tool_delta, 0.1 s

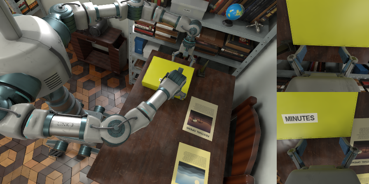R 210 746 439, 15 96 25, 93 -5 -38, 96. L 289 736 646, -6 97 -22, -93 3 37, 95. Base. Camera 785, 4 86 52, 100 -4 0

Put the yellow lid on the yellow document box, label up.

R508498504503499501500 L506498511498504499499 B500500500
